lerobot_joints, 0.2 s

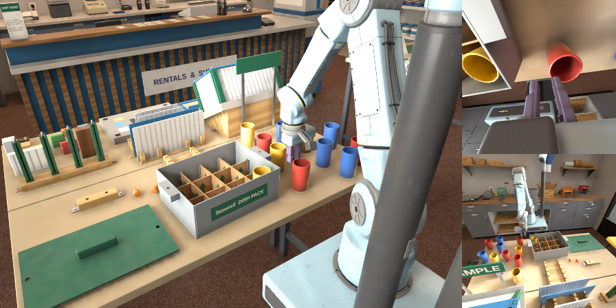R joints 27 23 18 128 -23 36 -11, 433 -81 130, -1 0 -100, 6 -100 0, 19. Torso joints 512. Base. Camera -241 535 661, 75 -44 -50, -53 -85 -3
{"j1.pos": 26.7, "j2.pos": 23.1, "j3.pos": 17.9, "j4.pos": 128.2, "j5.pos": -23.4, "j6.pos": 35.7, "j7.pos": -10.6, "grip.pos": 27, "t1.pos": 512.1, "forward.pos": 0.0, "left.pos": 0.0, "turn_left.pos": 0.0}

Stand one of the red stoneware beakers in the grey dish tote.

{"j1.pos": 28.0, "j2.pos": 23.7, "j3.pos": 17.3, "j4.pos": 128.3, "j5.pos": -23.7, "j6.pos": 34.9, "j7.pos": -11.8, "grip.pos": 27, "t1.pos": 512.1, "forward.pos": 0.0, "left.pos": 0.1, "turn_left.pos": 0.0}
